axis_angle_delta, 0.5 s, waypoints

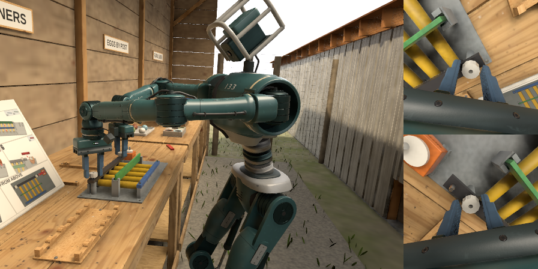R 468 -233 79, 0 0 -100, -57 82 0, 34. L 569 10 79, 0 0 -100, 91 41 0, 34. Base. Camera 529 1003 421, -31 -93 -20, -95 30 6

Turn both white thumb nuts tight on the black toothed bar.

right position: 0.0 0.0 0.0; rotation: -0.16 0.15 -0.98 0.1; gripper: 2.1
left position: 0.0 0.0 0.0; rotation: -0.13 0.07 -0.99 0.3; gripper: 2.1
